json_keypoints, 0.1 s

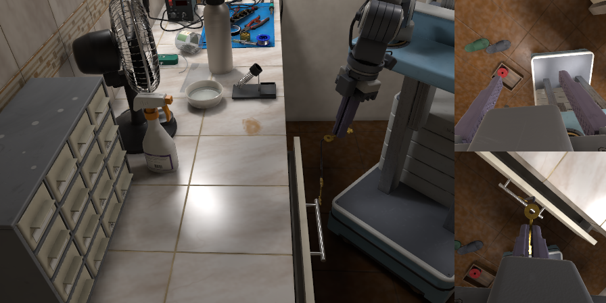R 791 22 1016, 18 -10 -98, -21 -98 6, 3. L 550 262 1084, 0 0 -100, 0 -100 0, 80. Camera 1411 426 1570, -46 -61 -64, -76 65 -7
{"right": {"points": [769.9, 34.0, 1133.6, 793.6, 33.2, 1015.4, 788.7, 10.6, 1016.9]}, "left": {"points": [550.2, 261.8, 1203.6, 550.1, 211.9, 1083.6, 550.1, 311.9, 1083.6]}}

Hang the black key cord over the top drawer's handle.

{"right": {"points": [771.4, 38.3, 1112.1, 793.8, 35.1, 993.9, 789.0, 15.7, 995.2]}, "left": {"points": [550.1, 261.8, 1203.7, 550.0, 211.8, 1083.7, 550.0, 311.8, 1083.7]}}
